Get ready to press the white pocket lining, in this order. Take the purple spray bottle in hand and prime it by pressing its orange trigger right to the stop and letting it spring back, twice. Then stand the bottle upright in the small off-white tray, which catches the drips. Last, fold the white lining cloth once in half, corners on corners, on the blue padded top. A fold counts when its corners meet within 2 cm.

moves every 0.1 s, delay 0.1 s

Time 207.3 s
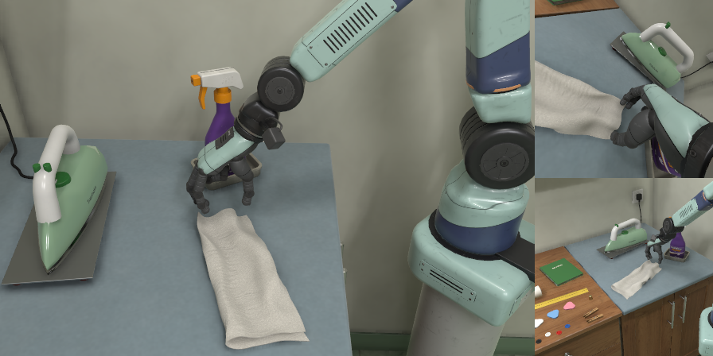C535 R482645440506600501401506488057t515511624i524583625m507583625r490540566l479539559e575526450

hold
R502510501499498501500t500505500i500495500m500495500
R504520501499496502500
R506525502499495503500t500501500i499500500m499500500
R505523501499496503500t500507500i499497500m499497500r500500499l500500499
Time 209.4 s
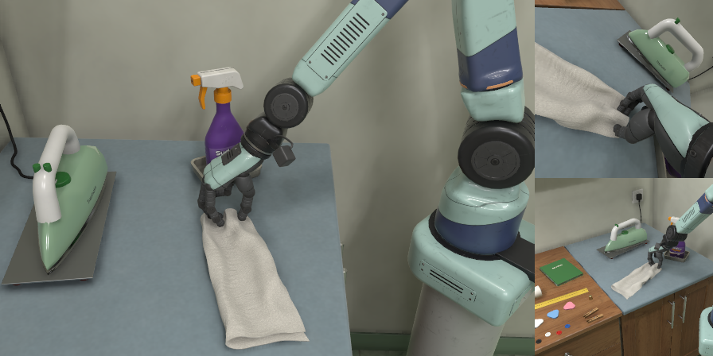C535 R484654441502600500402502483022t515526625i524562626m506564625r490540566l478539560e570528458

Rt500505500i499494500m500495500
Rt500505500i500493500m500495500
Rt500506500i500493500m500495500
Rt500506500i500492499m500495500
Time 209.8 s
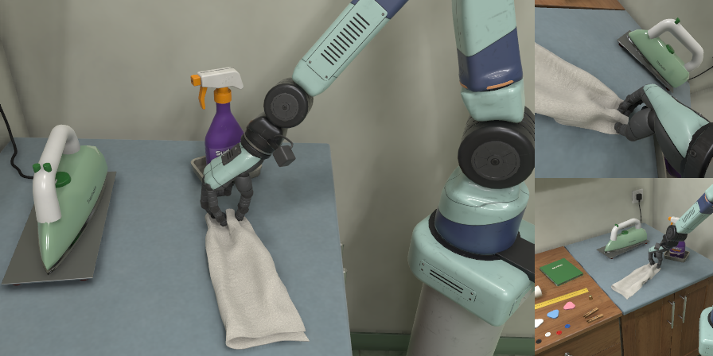C535 R484654441502600500402502483011t514531625i524556627m506558625r490540566l478539560e570528458

Rt501507500i499491499m500495500
Rt501507499i499492498m500495500
Rt501507499m500495500
Rt501505499i499497499m500494500
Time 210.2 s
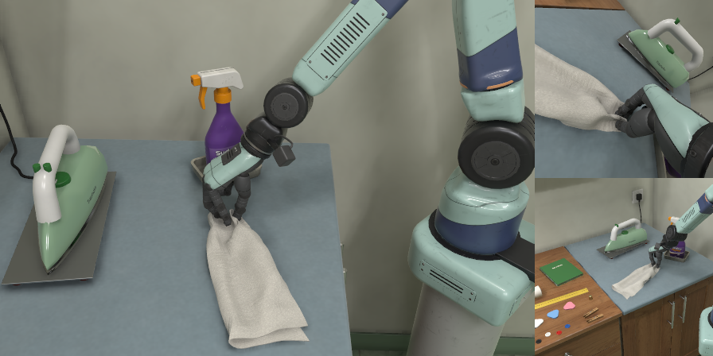C535 R484654441502600500402502483003t514534625i525550626m507553626r490540566l478539560e570528458

Rt501505499m500496499
Rt501513496i498494498m499495497r500500499l501500499
Rt502521493i497490496m499492495r500500497l501500497
Rt503526490i496487495m499490494
Rr500500497
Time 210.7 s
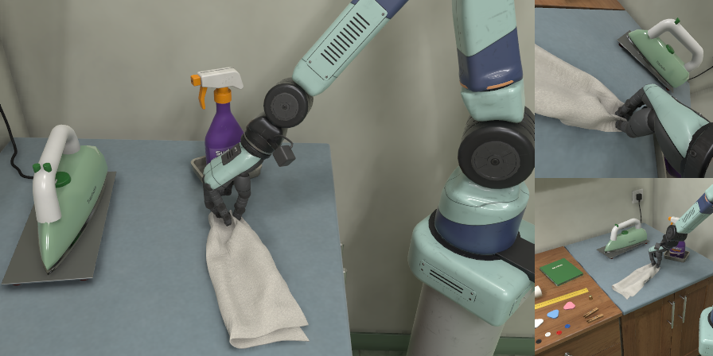C535 R484654441502600500402502483000t514535625i525550626m507551626r490540564l479539558e570528458

Rr500500497l501500497
hold
Rr500500497
Rr500500497l500500498
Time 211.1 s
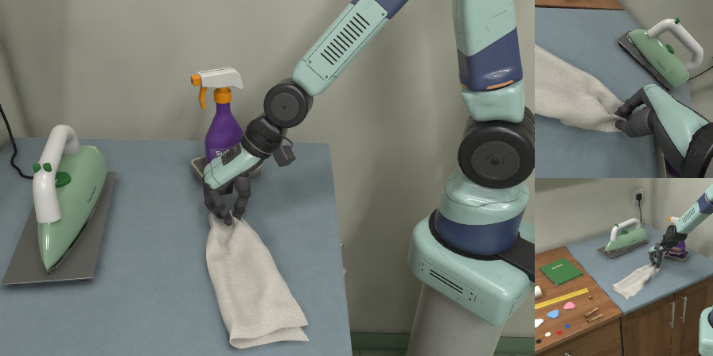C535 R484654441502600500402502483000t515535625i525550626m509550626r490540561l479539555e570528458

Rl500500498
R500500500t502526491r500501497l500500498
R500497500l500501498
R500492500
R500485499500499500500r499501499
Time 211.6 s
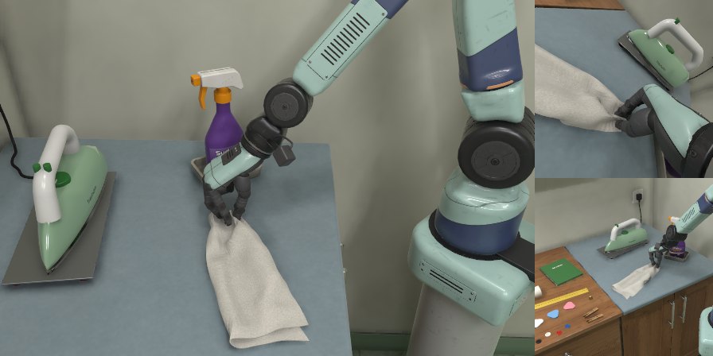C535 R484653441502600500402502483000t515535626i525550626m509551626r490541557l479540552e571528458

R499479498500498500500m496489494l500501499
R497475495500496501500r500501499
R495473493500495501500t503526490r500501499l500501499
R494472492500494501500
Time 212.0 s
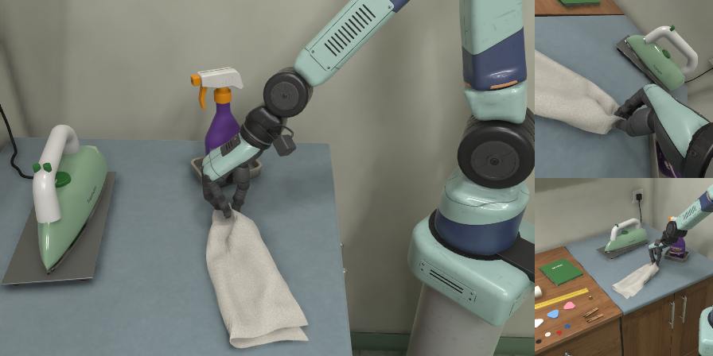C535 R484648440502600500402502481000t514535626i525550626m504551626r490541557l478541551e575527457

R494474491500494501500r500501499
R496482494
hold
hold
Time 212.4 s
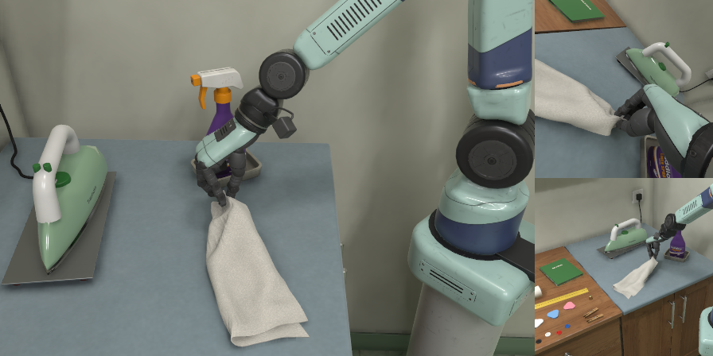C535 R482639438501600500403501474000t513535625i525550626m503550626r490543556l478541551e580526456

hold
hold
R500496498498497503500
R500492495497493505500
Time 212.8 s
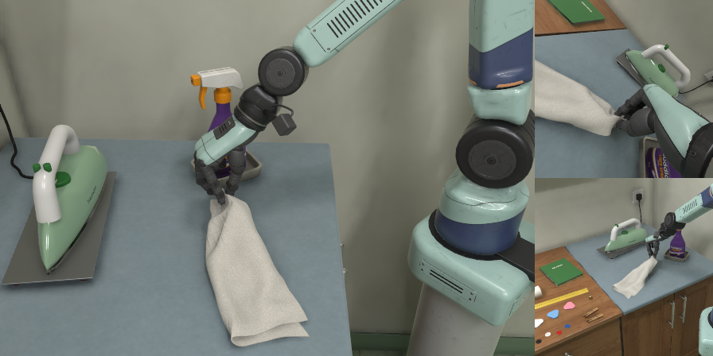C535 R482639437500600500404500473000t513535625i525550626m503551626r490543556l478541551e580526456

R501487493495489508500e510501521
R501484490494485511500e512502528
R500482489493483513500
R500480488492481514500
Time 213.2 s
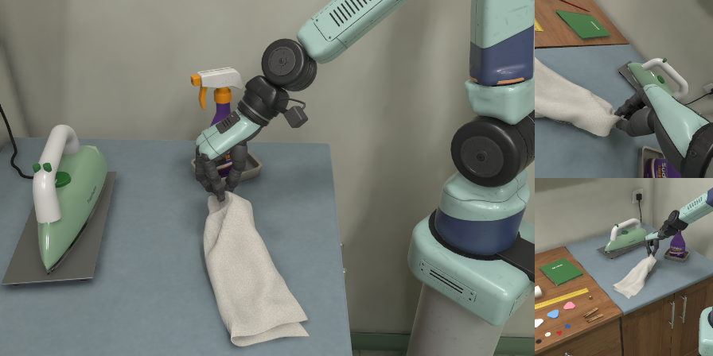C535 R482634434491599493409489460000t513536625i525550626m503551626r490543556l478541551e583526464

R499478488492481514500
R500477488492481515500
R499478489492482515500
R500480491493484513500
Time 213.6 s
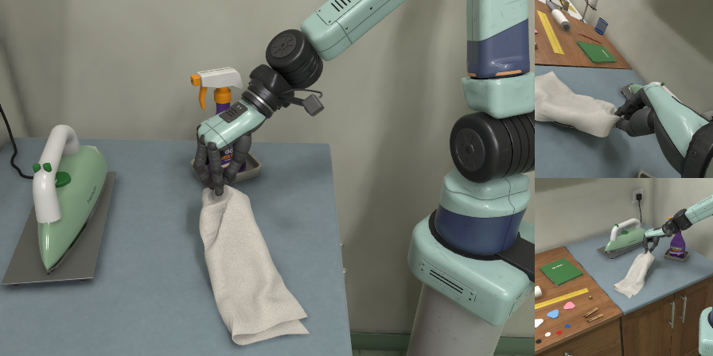C535 R481628430480596483420474446000t513536625i525550626m503551626r490543556l478541551e585530478

R499486494495488509500
R500492496
hold
hold
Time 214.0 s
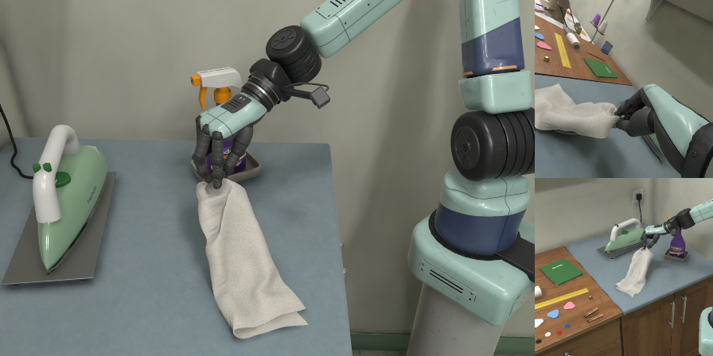C535 R481624428473593475431463438000t513536625i525550626m503551626r490543556l478541551e586537493

hold
R502506505501505497500
R503512510503511493500
R505517514505515489500
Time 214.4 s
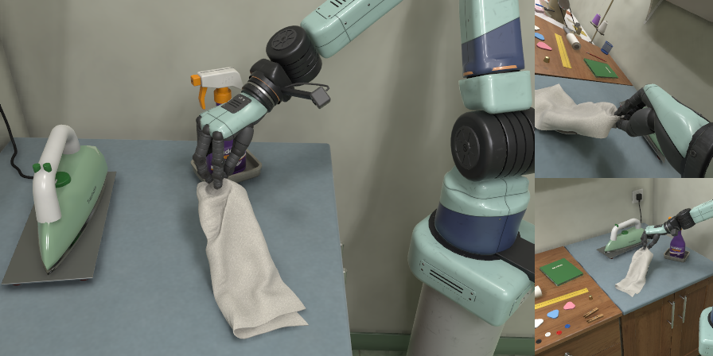C535 R481625429474594477428465440000t513536625i525550626m503551626r490543556l478541551e587535491

R506519515506517488500
R506520516507518487500
R506520517507518487500
R506520517507518487500
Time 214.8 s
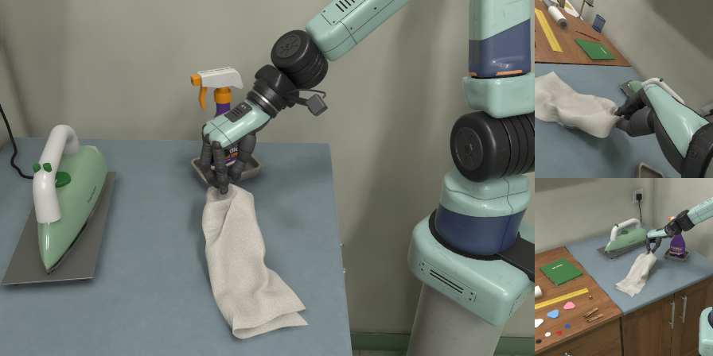C535 R484632434485598487413481454000t513536625i525550626m503551626r490543556l478541551e587528473

R506519517506518488500
R506518517506518488500
R505517517506517489500
R504515515506515490500
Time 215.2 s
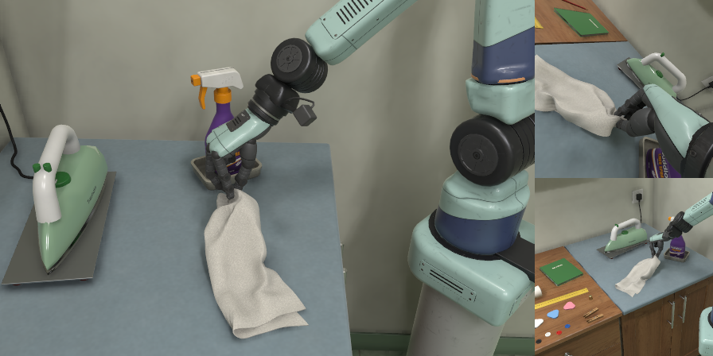C535 R486638439495600495405494469000t513536625i525550626m503550626r490543556l478541551e585526462

R503512513505513492500
R502508508
hold
R501502502501502499500
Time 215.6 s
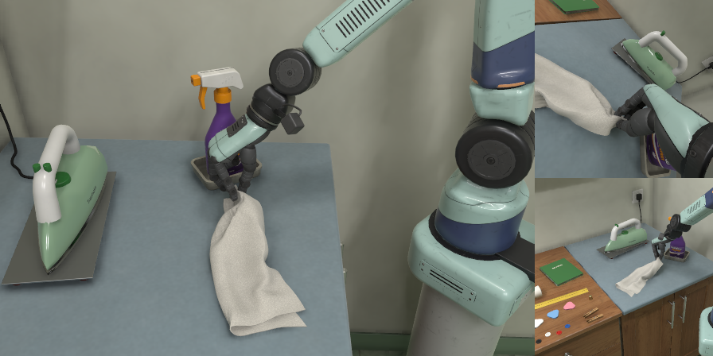C535 R487642444503600500402503482000t513536625i525550626m503550625r490543556l478541551e582525454

hold
hold
hold
hold
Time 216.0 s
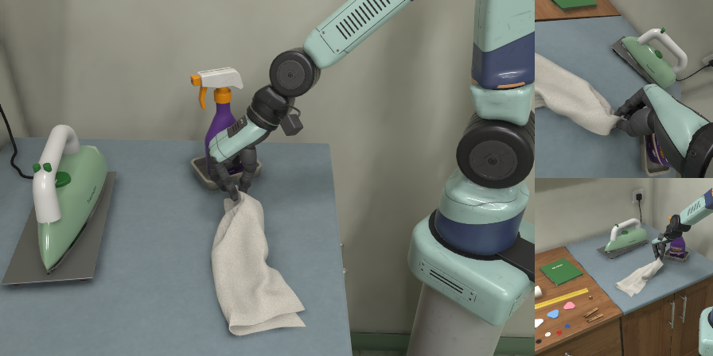C535 R487642444504600500402504483000t513536625i525550626m503550625r490543556l478541551e582525454

R493504502500498500500
R486509504500496501500
R481515505500494501500
R482518506499494501500
R484520506499495501500
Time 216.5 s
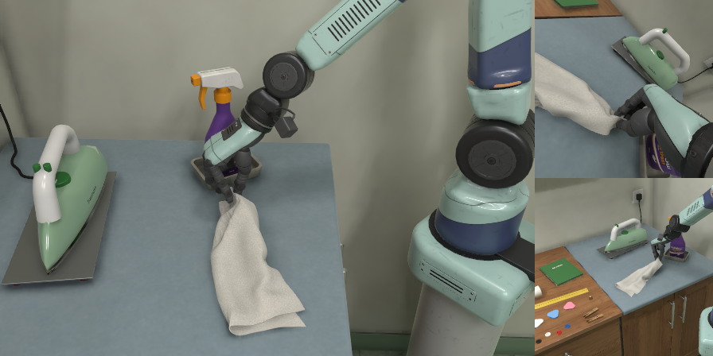C535 R483645445503600500402503478000t513536625i525550626m503550625r490543556l478541551e575527459

R487520506
R490519505500498501500
R493516503
R496511502
